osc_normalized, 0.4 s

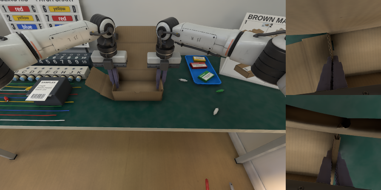R 573 -108 823, -2 0 -100, -6 -100 0, 9. L 575 103 835, 0 0 -100, -7 -100 0, 2. Base. Head -3 49. Camera 147 -4 1241, 66 -3 -75, -5 -100 0

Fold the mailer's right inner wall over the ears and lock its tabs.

[0.000, 0.000, 0.000, 0.000, 0.000, 0.000, 0.87, 0.000, -0.003, -0.069, 0.000, 0.000, 0.000, 1.00, 0.000, 0.000, 0.000, 0.000, 0.000]
